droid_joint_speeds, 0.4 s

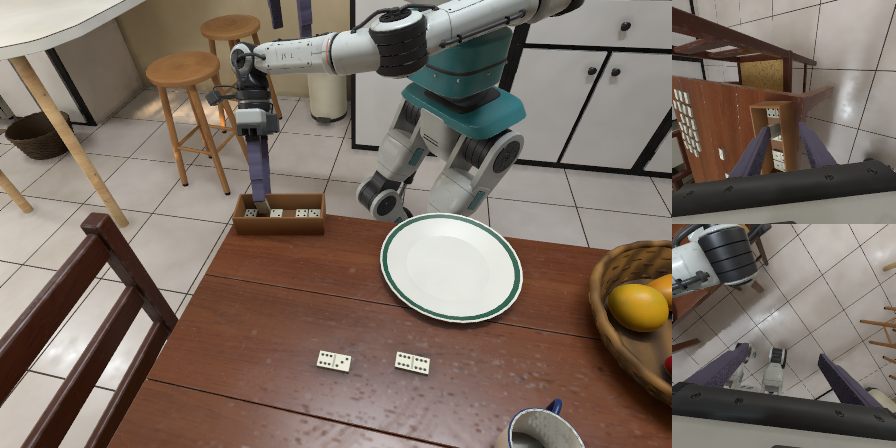R joints 110 41 -85 114 111 -100 76, 375 -148 267, 0 0 -100, 0 -100 0, 128. L joints 81 -5 -100 54 60 -94 31, 587 66 49, 28 45 -85, -44 -72 -53, 55. Torso joints 319. Camera 760 665 567, -35 -60 -72, -84 54 -4

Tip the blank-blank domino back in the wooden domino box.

[0.00, 0.00, 0.00, 0.00, 0.00, 0.00, 0.00, 0.00, 0.00, -0.04, 0.03, 0.01, 0.01, -0.03, 0.03, 0.57, 0.000]
